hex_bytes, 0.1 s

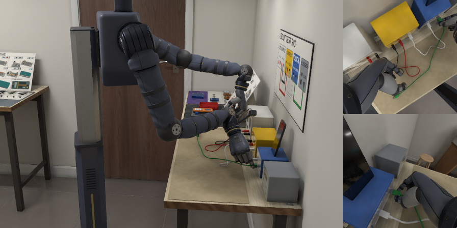R 328 641 1348, 44 89 -3, -7 0 -100, 3, tips 15 34 124, 16 58 126, 6 45 62, -11 43 56, -22 42 51. L 268 534 1661, -78 61 -16, -63 -76 17, 10, tips 15 -29 124, 16 -65 126, 7 -43 74, -10 -40 66, -21 -39 60. Base. Camera 685, 0 30 95, 100 -1 0

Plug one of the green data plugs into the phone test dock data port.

804800803800800800FFF800800800800800800800800800800800800800800800800800800800800800E3C800800800800800800800800800800800800800800800800800800
